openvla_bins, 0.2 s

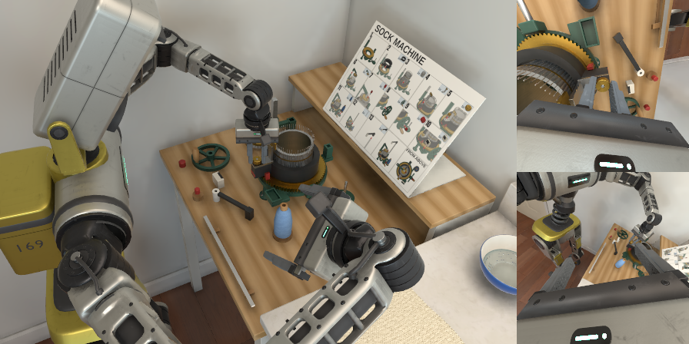R 51 81 769, -55 -12 83, 48 -86 19, 110. L -4 -38 1334, 0 72 69, -100 2 -2, 24. Base. Camera 1061, 0 -72 -69

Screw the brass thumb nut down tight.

128 128 128 128 128 128 255 128 128 128 128 180 179 0 128 128 128
